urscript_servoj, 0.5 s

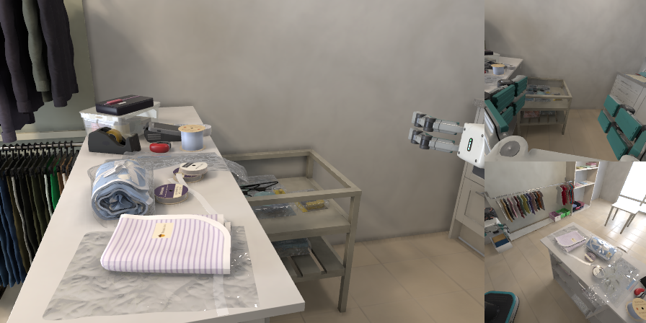R joints 35 47 165 -85 112 -84, 230 -427 247, -84 -54 -8, -54 84 -7, 120. Torso joints 267. Camera 967 -387 429, -79 -50 -36, -54 84 1
servoj([0.6161, 0.8180, 2.8885, -1.4883, 1.9481, -1.4682])
rq_move(0)
set_torso([0.267])

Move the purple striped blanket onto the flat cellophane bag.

servoj([0.6373, 0.7869, 2.8257, -1.4266, 1.6919, -1.5397])
